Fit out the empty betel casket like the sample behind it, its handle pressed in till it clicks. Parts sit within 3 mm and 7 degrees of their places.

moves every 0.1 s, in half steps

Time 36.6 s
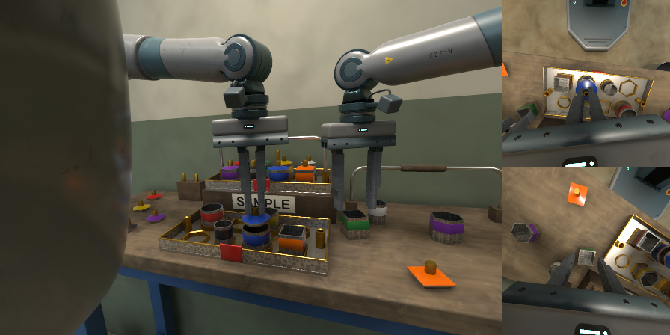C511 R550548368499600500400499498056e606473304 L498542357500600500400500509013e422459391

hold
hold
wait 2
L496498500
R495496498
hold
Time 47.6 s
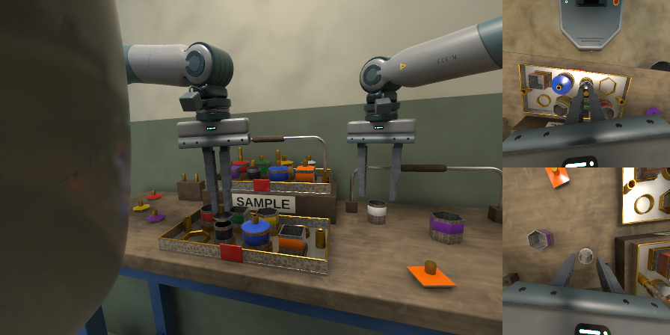C511 R570548382499600500419499558051e605473305 L482542363500600500400500509012e404459394

R495518496 L495512498
R495530496 L495518498
R498534497 L496518497
R499530498 L497516499
R499522498 L499512498
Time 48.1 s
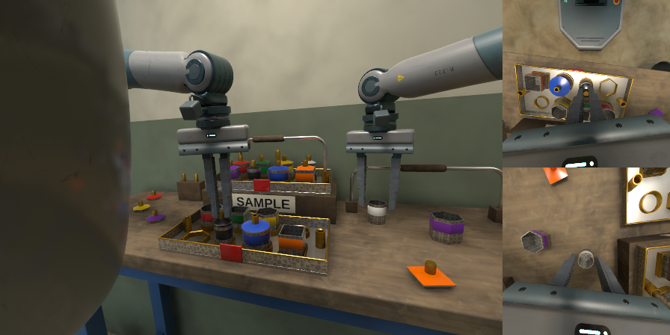C511 R570554382500600500419500558051e605475306 L481546363500600500400500509012e404461395

R499514498 L497508499
hold
hold
hold
hold
R497496499500500500460 L497500499501500502515
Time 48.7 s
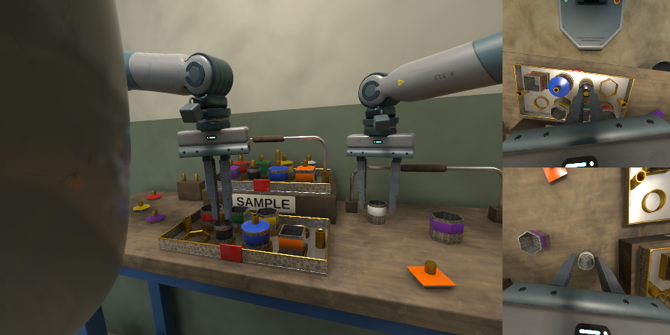C511 R570555382500600500419500558051e605476306 L482546364500600500400500509012e404462395

R496496497500500500460
R496496497500500500463
hold
R495488496 L496484497
R492476490 L493462499
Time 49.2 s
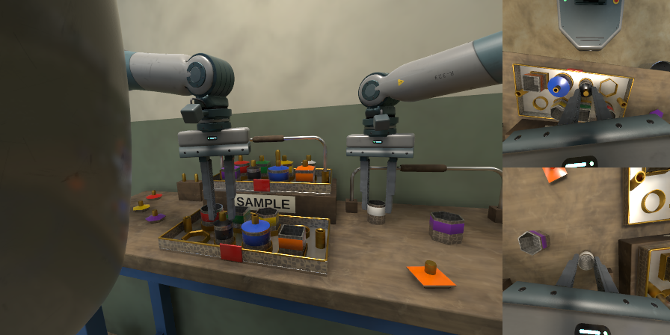C511 R570555382500600500419500558037e605476305 L481546364499600500400499509027e405462394

R483466477e506480490 L472444507500500500504
R472464458 L439438518
R458468441 L401450528
R445474434 L375472535e364482498
R434478434 L362492540e351494491
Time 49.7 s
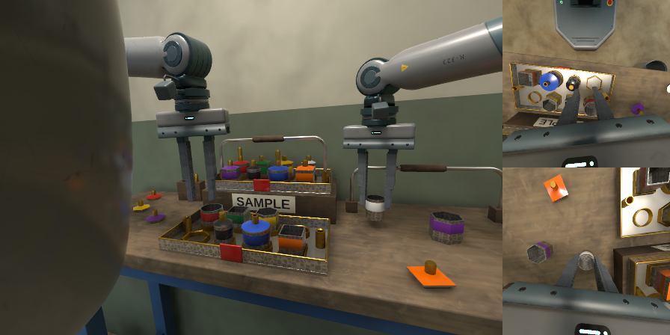C511 R564549374500600500419500558037e607473301 L469537368500600500400500509031e390455394

R426480441500500500500 L359506542500500500500
R418482452 L357516543
R413482466 L357522543
R406482479 L357524543
R404480492 L357526543e352522447
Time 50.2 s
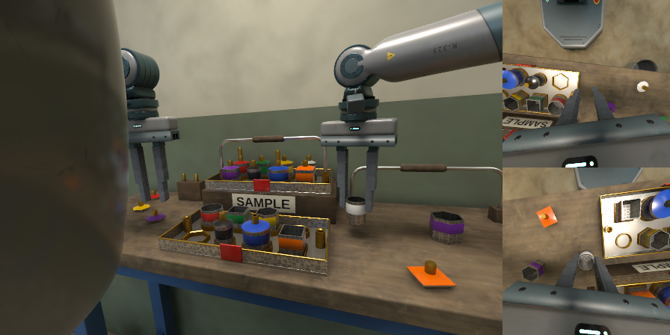C511 R548546365500600501419500558037e606472304 L441539377500600500400500509031e358458389

R404482501 L357524543e356518438
R405482510 L357526543e365516431
R408486515 L360526541
R410492520 L365528541
R421504519 L376528537
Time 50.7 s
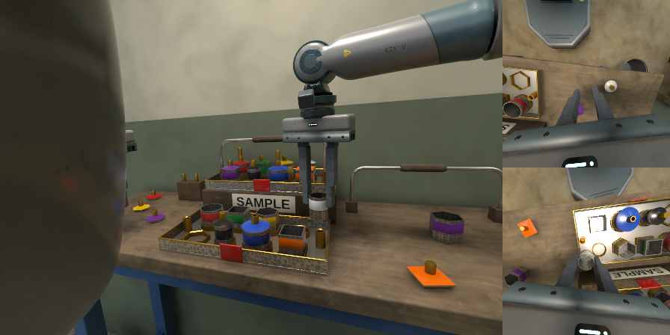C511 R529543367500600500419500558037e598471318 L413545385500600500400500509031e330462375

R440520515 L392528533
R459530509 L417526523
R480528504 L446524514
R491520500 L472518507
R499510498
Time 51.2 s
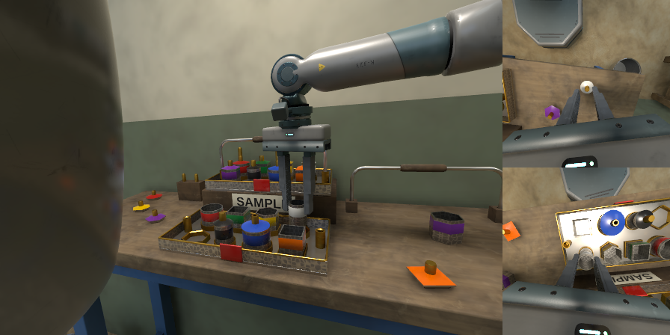C511 R521548370500600500419500558037e593474325 L397551390500600500400500509031e317466365

R501504497
hold
hold
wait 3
R505498497 L505498497
hold
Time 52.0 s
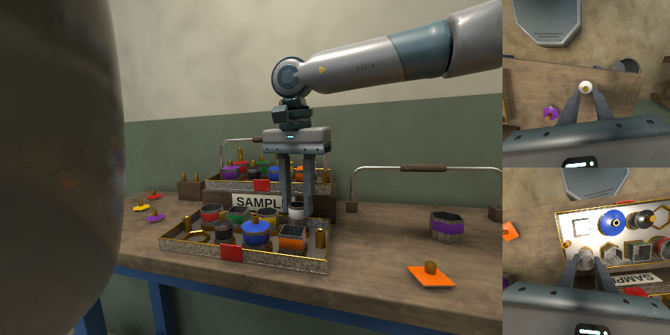C511 R521549370500600500419500558037e593475325 L396551391500600500400500509031e317467365

hold
hold
hold
R499506498e496498505 L499510498
R499514498 L499520498
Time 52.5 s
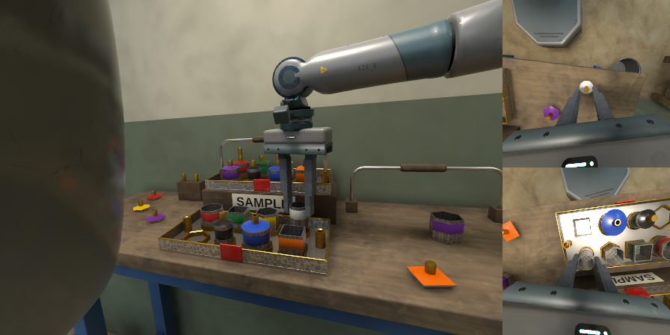C511 R521549369500600500419500558037e593475325 L397552391500600500400500509031e318467365

R499520498 L499530498
R499522498 L499532498
R499522498 L501526497
R501520497 L501520497
hold
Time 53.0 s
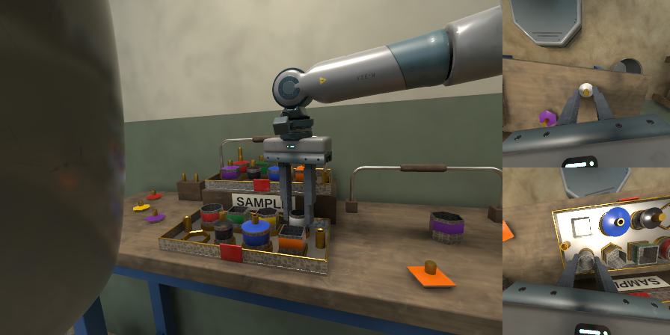C511 R521554370500600500419500558037e593476325 L397558391500600500400500509031e318469366

hold
hold
hold
R501500497500500500510 L501498497500500500469
hold
hold
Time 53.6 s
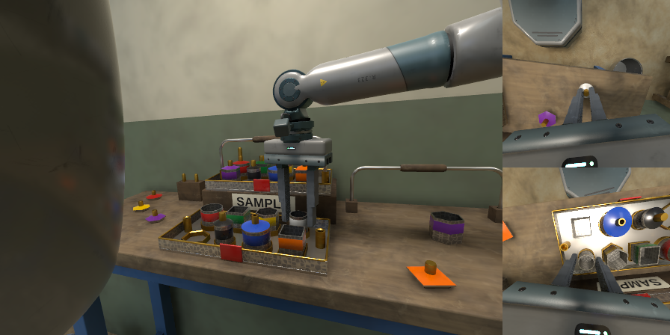C511 R521554369500600500419500558047e593477325 L397558391500600500400500509013e318470366

hold
R499488498 L505486497
R499472498 L514464497
R502450499 L537444493e530470525
R505430497502498499500 L570434486e552462544
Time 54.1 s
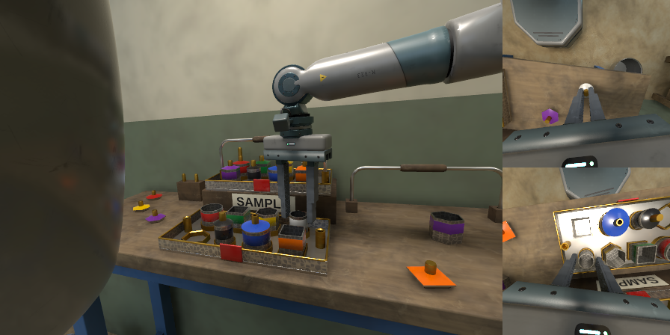C511 R521551370500600500419500558047e593475325 L399554390500600500400500509012e319468367

R514416497500496500513 L601438480
R527410494500494500500 L624448477
R544416492500494500500 L638460476
R562426488500494500500 L645470472e636480580
R578446484500494500500 L646478471e644482573
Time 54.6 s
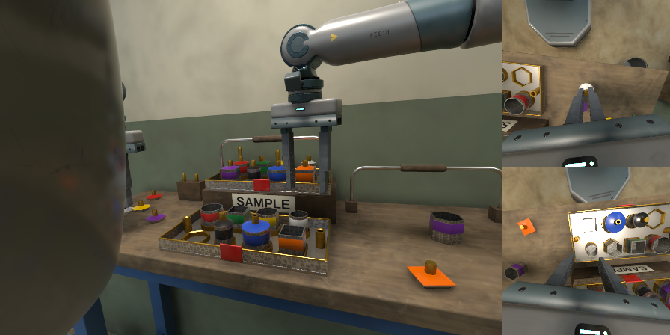C511 R527535369500600501417500555060e597467320 L422544387499600500400499509012e339462381

R591464482500494500500 L648482470e646484565
R597482480500494500500 L649484472e650488556
R599496481499494498500 L649484472e654494547
R598508482499492498500 L647486473e656494537
R598516482 L647486473e651498528
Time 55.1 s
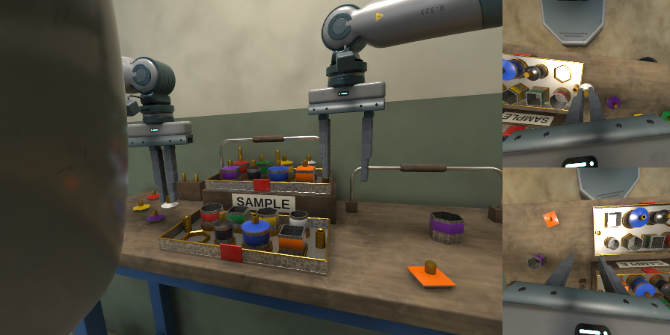C511 R546531366500600500414500552060e605465305 L452541381499600500400499509012e370459393

R598522482500494500500 L646486474e652498518
R596526483500494500500 L645486472e647496510
R596526483500494500500 L645486472e647494501
R594526484500494500500 L646486471
R594526484499494498500 L645486472
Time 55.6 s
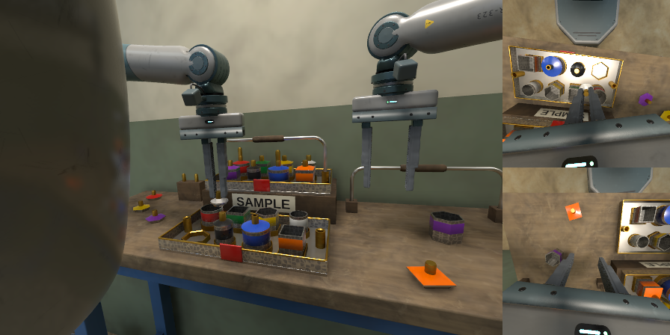C511 R566536363499600500412499548060e611468290 L482539376499600500400499509012e400457395

R594528484501494497500 L646488474
R591530483501494497500 L643492473
R589530483502494499500 L641496474
R581530485500494500500e508506461 L628504475e624514460
R570528486 L608514481e607514461
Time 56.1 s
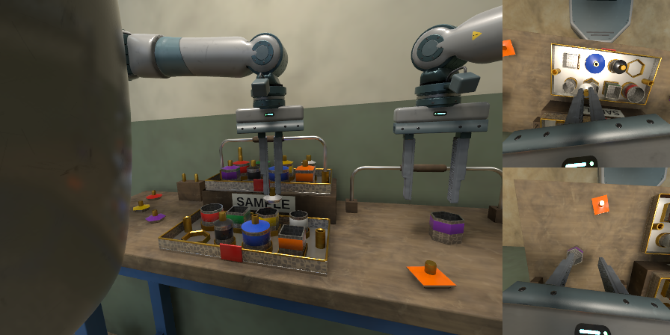C511 R585543360500600500410500544060e614471280 L511538371499600500400499509012e429459389

R551526490499496498500 L579522486e581520469
R531522494 L548524492
R514514497 L522520495
R503506498 L506512499
R499502498502500499500
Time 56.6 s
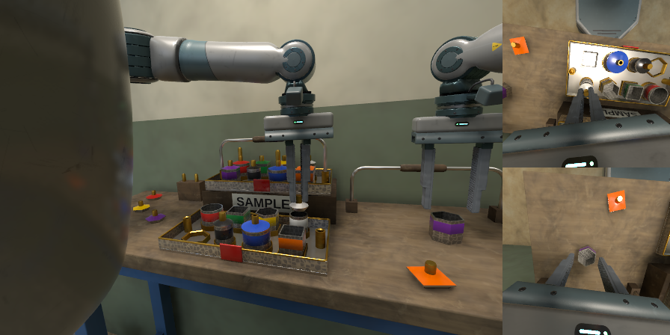C511 R592547359500600500409500542060e614471277 L522542370500600500400500509012e439462385

L499500498
hold
hold
hold
hold
R496496500 L495498498
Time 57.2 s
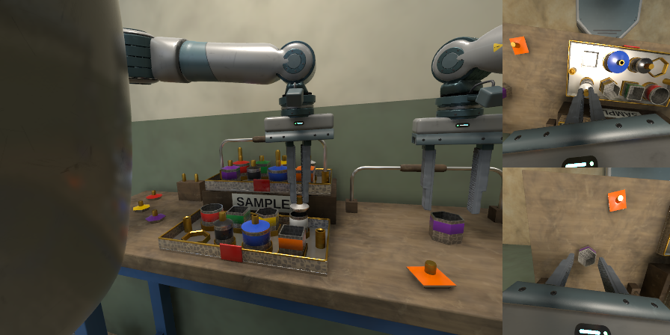C511 R592547358500600500409500542060e614472277 L522543370500600500400500509012e439462385

L493498499
R494496501
R495496498
hold
hold
hold
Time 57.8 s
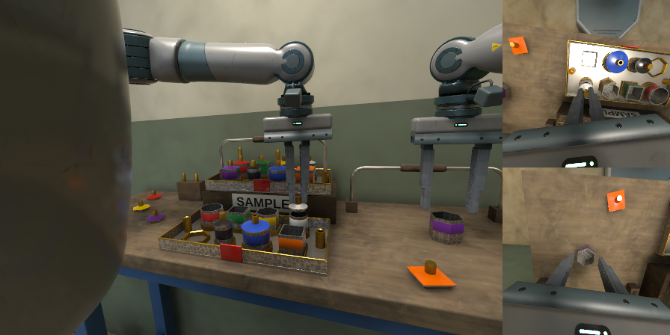C511 R591547359500600500409500542060e614472277 L521543370500600500400500509012e438462385

R499510498 L498502497
R499522498500498500500 L498508497
R499534498 L498514497
R499536498 L499516498
R497530499 L497514499
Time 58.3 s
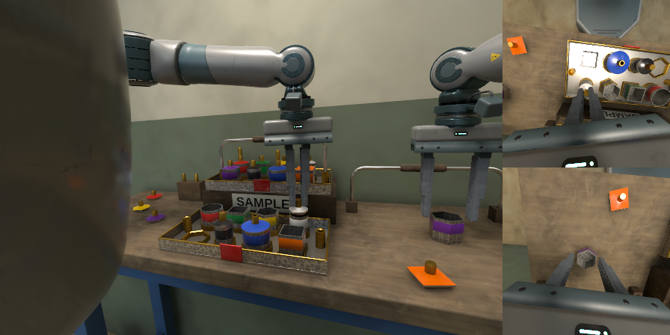C511 R592552359500600500409500542060e614473277 L521545369500600500400500509012e439464385

R497522499500500500500 L497512499
R497512499
hold
hold
hold
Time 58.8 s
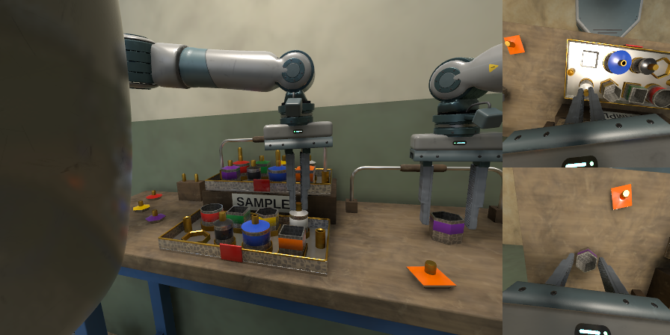C511 R592555359500600500409500542060e614474278 L521546369500600500400500509012e439465385

R497498499500500500460 L496498497500500500515
R497498499500500500460
R498498497500500500460
R498498497500500500490
R496494497500500500490 L497494499
R486478499500500500490 L496474500
